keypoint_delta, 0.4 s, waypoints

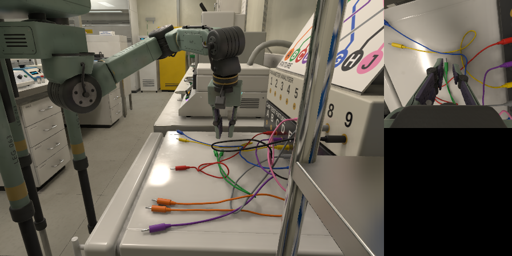R 96 232 636, 7 97 23, 96 0 -29, 21. Base. Camera 309, 0 33 94, 100 0 0

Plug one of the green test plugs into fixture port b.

R496517501497500499498500503 B500500500
